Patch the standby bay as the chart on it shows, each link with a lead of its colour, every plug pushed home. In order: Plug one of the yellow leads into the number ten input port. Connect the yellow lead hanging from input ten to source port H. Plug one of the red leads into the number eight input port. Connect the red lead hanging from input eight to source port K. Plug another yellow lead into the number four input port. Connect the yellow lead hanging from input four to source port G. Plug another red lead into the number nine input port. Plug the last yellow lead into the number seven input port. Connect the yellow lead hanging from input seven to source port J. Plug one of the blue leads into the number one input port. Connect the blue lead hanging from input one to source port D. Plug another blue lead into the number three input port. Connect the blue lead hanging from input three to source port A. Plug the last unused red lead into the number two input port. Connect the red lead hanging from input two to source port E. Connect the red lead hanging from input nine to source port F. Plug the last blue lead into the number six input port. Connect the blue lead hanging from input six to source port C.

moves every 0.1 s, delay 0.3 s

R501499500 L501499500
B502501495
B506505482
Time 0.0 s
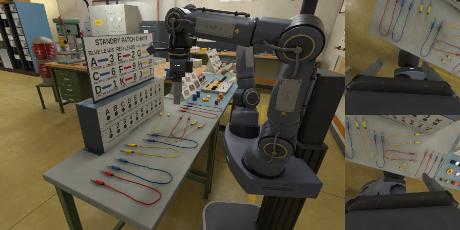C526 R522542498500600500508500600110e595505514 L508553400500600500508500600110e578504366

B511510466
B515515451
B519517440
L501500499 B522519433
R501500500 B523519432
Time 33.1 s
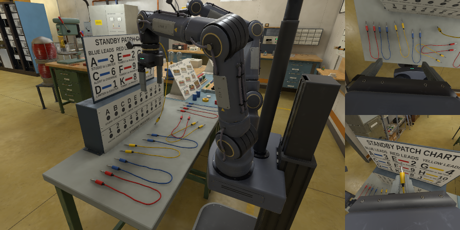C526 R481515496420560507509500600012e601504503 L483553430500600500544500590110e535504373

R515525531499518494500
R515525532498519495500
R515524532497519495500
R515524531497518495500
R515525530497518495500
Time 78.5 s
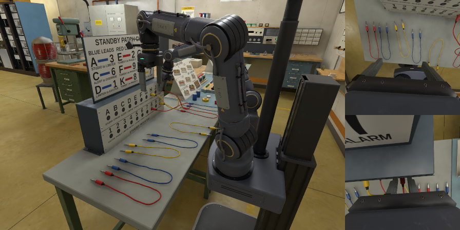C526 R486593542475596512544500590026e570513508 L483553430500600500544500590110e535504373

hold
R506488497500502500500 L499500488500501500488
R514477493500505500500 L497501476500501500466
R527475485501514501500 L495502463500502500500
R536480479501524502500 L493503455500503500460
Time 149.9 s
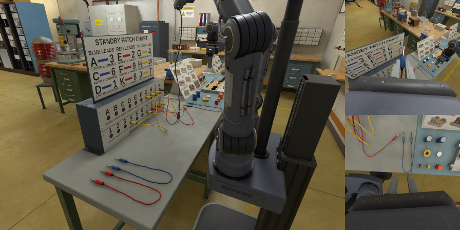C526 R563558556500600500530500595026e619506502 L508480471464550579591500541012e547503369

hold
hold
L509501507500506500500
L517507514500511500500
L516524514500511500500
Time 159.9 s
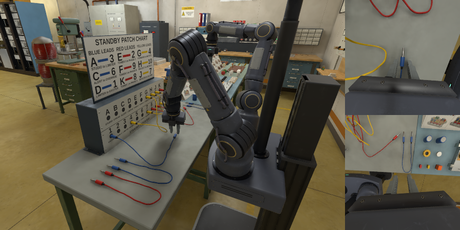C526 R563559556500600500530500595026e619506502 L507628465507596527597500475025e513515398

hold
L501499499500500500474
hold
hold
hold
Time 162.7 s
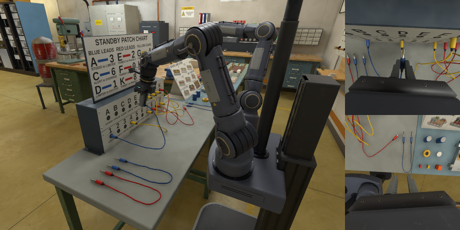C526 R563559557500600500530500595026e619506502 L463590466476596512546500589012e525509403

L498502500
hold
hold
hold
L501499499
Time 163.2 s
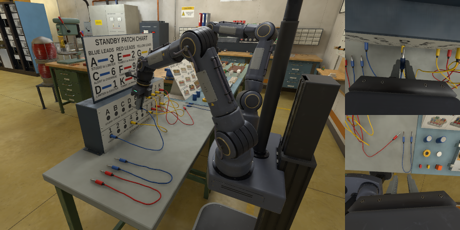C526 R563559556500600500530500595026e619506502 L460593468476596511544500590012e523510405

hold
hold
hold
L496499501501500500500
L492499503
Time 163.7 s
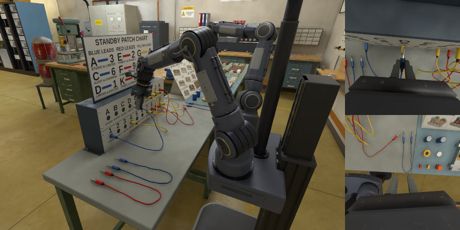C526 R563559556500600500530500595026e619506502 L460593468476596512544500590012e523510405

L489499505
L487499505
L486499506
L486499506
L486499507
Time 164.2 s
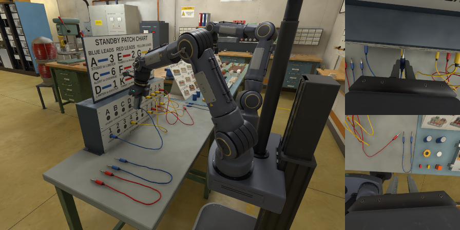C526 R563559556500600500530500595026e619506502 L456593470476596512544500590012e520513408

L485499507
L487499505
L493499503
hold
hold
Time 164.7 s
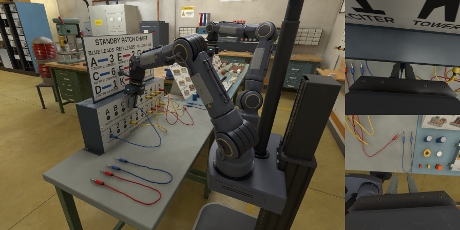C526 R563558556500600500530500595026e619506502 L451593472477597511544500590012e517516411

L498499500
L501499499
L502499499
L502498499501500501513
hold
hold
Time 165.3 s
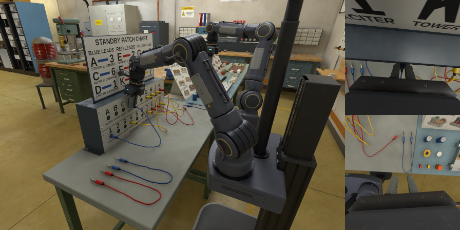C526 R563559556500600500530500595026e619506502 L451593472476596512544500590012e517515410

hold
hold
hold
hold
hold
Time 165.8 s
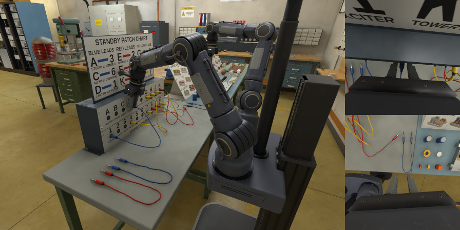C526 R563559556500600500530500595026e619506502 L452592472476596513544499590025e518515410

L506489496
L512478490500500501500
L515473477501499503500
L514476462502499505500
L509483451503499506500
L505492447503499507500
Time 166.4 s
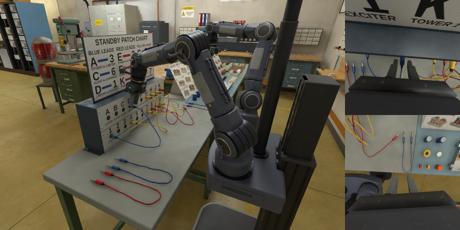C526 R563559556500600500530500595026e619506502 L455587470475596513544500590025e523510404

L501498446503498507500
L501500445503498508500
L500502444503498508500
L500505445504498508500
L497512448503498508500
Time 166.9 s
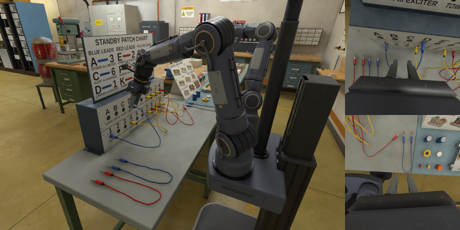C526 R563559556500600500530500595026e619506502 L458581443462591517541500591025e535504379

L496520451503499508500
L494530462503499508500
L492539472503498508500
L492541487502498507500
L492537498502499505500
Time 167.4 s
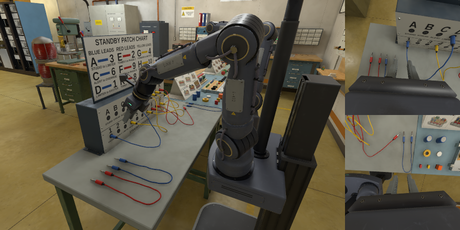C526 R563558556500600500530500595026e619506502 L456588416448583522539500592025e543505363

L493535504502500504500
L495531504501500503500
L496524503501500503500
L496516500501499503500
L498510499
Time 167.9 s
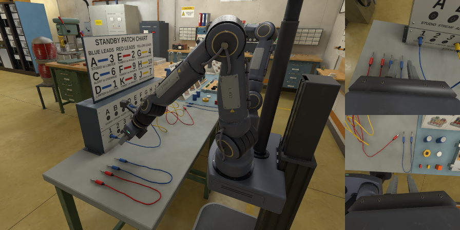C526 R563558556500600500530500595026e619506502 L452609412440576524537500593025e533504384

L499505500
L500503499
hold
hold
L501501500
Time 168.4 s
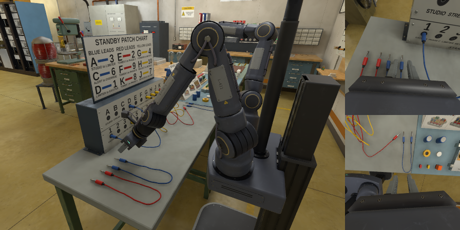C526 R563559556500600500530500595026e619506502 L450616413438574524536500593025e528507398

L501509500
L500518499
L500523499
L501525499
L501523499
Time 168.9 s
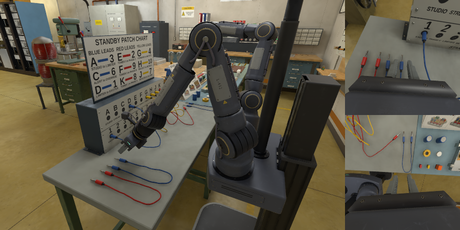C526 R563558556500600500530500595026e619506502 L450619413438574524536500593025e525509403

L501519500
L501512500
hold
hold
L500499498500500500474
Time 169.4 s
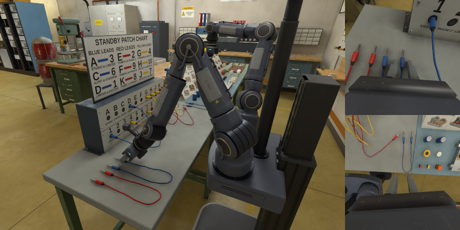C526 R563559556500600500530500595026e619506502 L450631413437574524536500593025e516517414

hold
hold
hold
hold
hold
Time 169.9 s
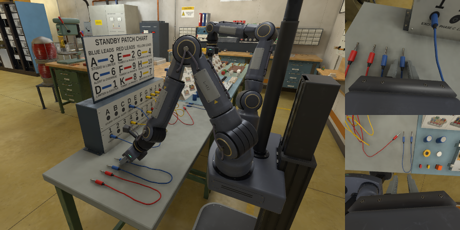C526 R563559556500600500530500595026e619506502 L450631413437574524536500593013e516517414

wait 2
L503487499
L505476498500500499500
L506475497500500497500
L505481497499500496500e517483469
L504484498498500495500e514487468
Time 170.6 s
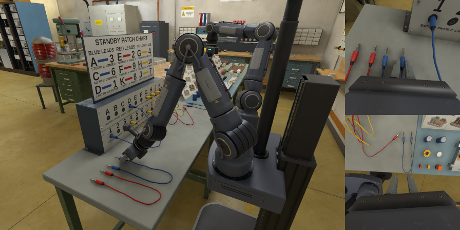C526 R563559556500600500530500595026e619506502 L451627413438575524536500593012e521513409

L504485499498500495500e511490456
L504485498498500495500
L503488498498500495500
L503492499498500495500
L504492500498500495500e498506463
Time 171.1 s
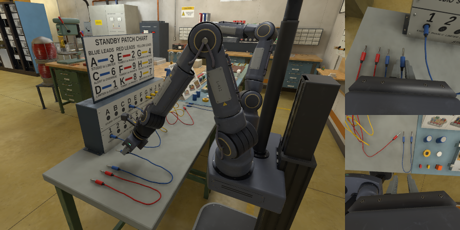C526 R563559556500600500530500595026e619506502 L453618412445581522536500593012e527506386

L504490500498500495500e501504473
L504489499498500496500e503502484
L505492502499501495500
L507492503497501492500
L510489504495501488500
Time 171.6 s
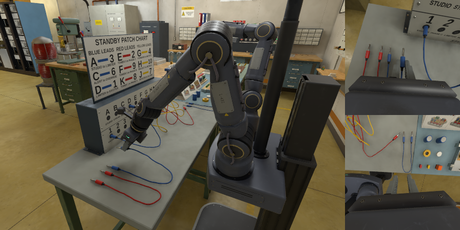C526 R563558556500600500530500595026e619506502 L454613411452586518536501593012e528508368

L515486507494501484500
L517485510494501483500
L521484515494502485500
L526483523495503488500
L527483527498503495500
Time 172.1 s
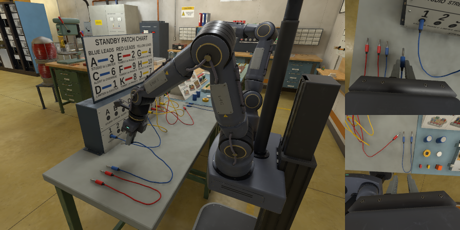C526 R563559556500600500530500595026e619506502 L460607414474596510538500593012e527508367

L522487528503502506500
L517490526506502513500
L513492522507501516500
L509493520508501517500
L507494520508501517500
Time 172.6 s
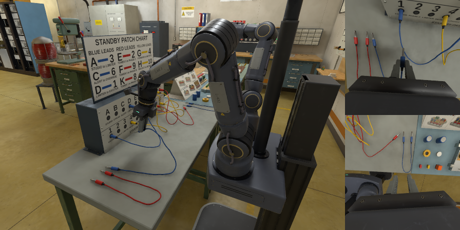C526 R563559556500600500530500595026e619506502 L472599428475596511542500591012e531507368

L507496522508501516500
L505499526509501516500
L497506528508501514500
L485516527506501510500
L476523522503500506500
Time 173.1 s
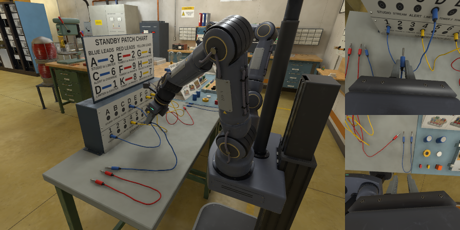C526 R563558556500600500530500595026e619506502 L476597440448582525543501590012e535505368

L474523516
L475521512
L477518508
L480515507
L483512506
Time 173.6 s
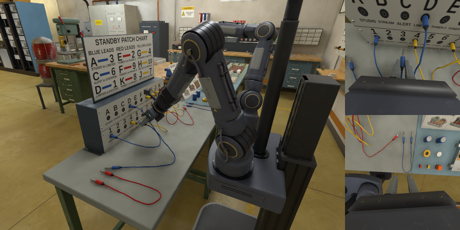C526 R563559556500600500530500595026e619506502 L465608452440575529544500590012e521509384

L487509505
L491506503
L495504501
L497502500
hold
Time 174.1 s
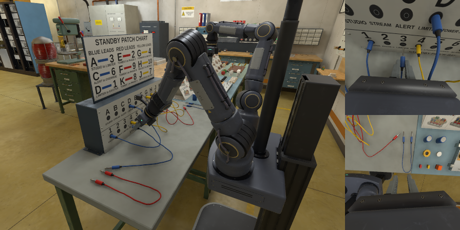C526 R563559556500600500530500595026e619506502 L456615456440575529544500590012e513514390

hold
hold
L496501501
L492502502501500500500
L488501504
L487499505
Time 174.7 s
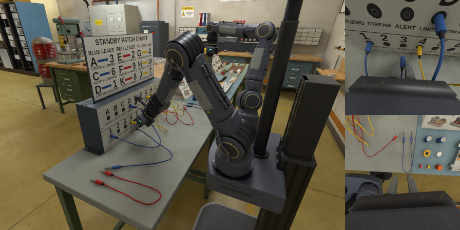C526 R563559556500600500530500595026e619506502 L455616456440574529544500590012e511514391

L486499506
L485498507
L480498509
L479499509
L484499507
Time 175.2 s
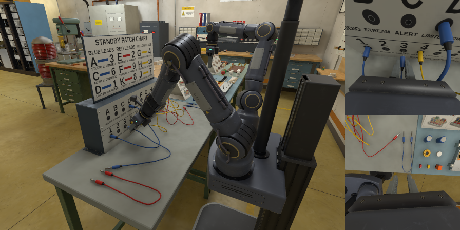C526 R564558556500600500530500595026e619506502 L450617458441575529544500590012e509516393

hold
L492499503
hold
hold
hold
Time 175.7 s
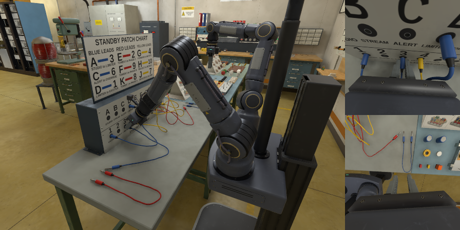C526 R563558556500600500530500595026e619506502 L446616460441575529544500590012e507518394

L499499500
L502499498
L503499498
L503499498500500500514
hold
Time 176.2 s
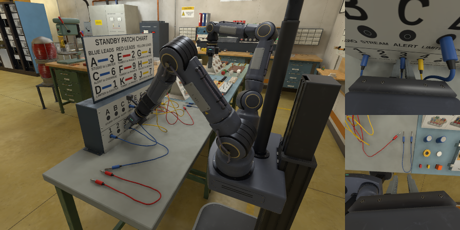C526 R563559556500600500530500595026e619506502 L445616460440574529544500590012e508518394

hold
hold
hold
hold
hold
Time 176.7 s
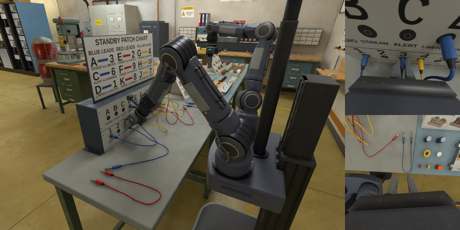C526 R563559556500600500530500595026e619506502 L445616460440574530544500590014e508517394

hold
hold
L509490495
L518480491
L527470487
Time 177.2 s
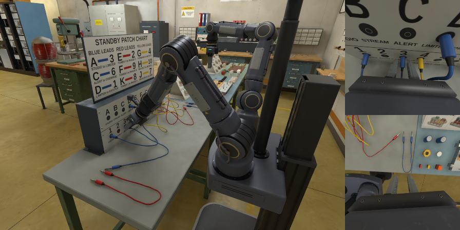C526 R563559556500600500530500595026e619506502 L446616460440574530544500590026e508517394

L532465484
L535462481500499499500
L533464477499497498500
L525472467498493496500
L515482457497488493500
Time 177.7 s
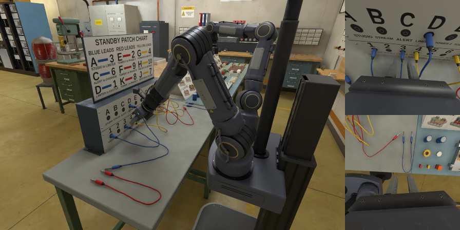C526 R563559556500600500530500595026e619506502 L458602454440574530544500590026e523508381

L500497454497484491500
L489508457497484491500
L483516461497483491500
L482519465498483490500
L481520468499484490500
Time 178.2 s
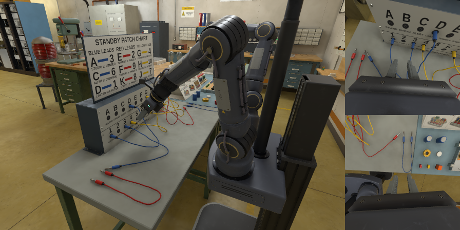C526 R563558556500600500530500595026e619506502 L465593435444581516526499597026e534505369

L481520470500484491500
L481521470500483491500
L481522469500483491500
L480525468501484491500
L481526470502485492500
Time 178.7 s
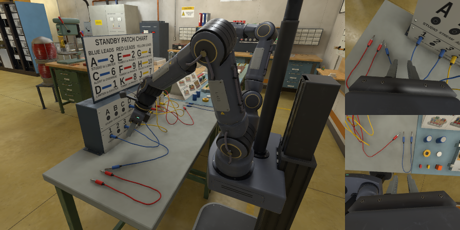C526 R563559556500600500530500595026e619506502 L455604418457590499496499600026e525508372

L485525477502488494500
L491522486501492496500e481512501
L497516493501495497500
L500510497
L501505500
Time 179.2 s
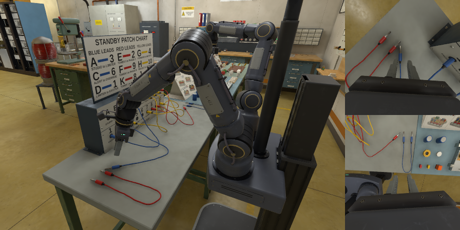C526 R563559556500600500530500595026e619506502 L445617404472596491470500595026e513514374

L501503500
hold
hold
hold
hold
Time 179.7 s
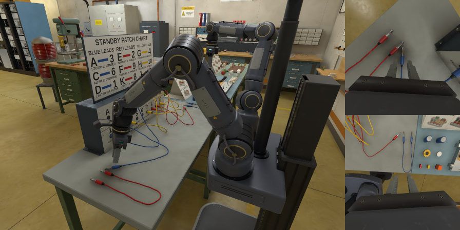C526 R563558556500600500530500595026e619506502 L445622402475596491466500594026e511516375

hold
L501499500
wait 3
L500506500
L500513500
L500517499
L500518498500499501500
L500516498
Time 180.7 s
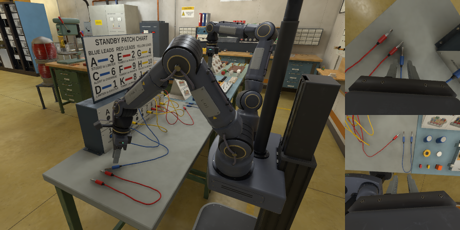C526 R563559556500600500530500595026e619506502 L445625403474596491467500594026e509517376

L500513500
L500508499
hold
L501499499
L501499500500500500474
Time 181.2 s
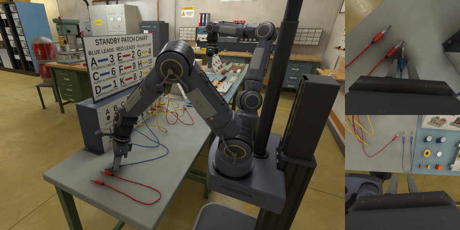C526 R563559556500600500530500595026e619506502 L444632403474596491466500594026e505520378

L501499500
hold
hold
hold
hold
hold
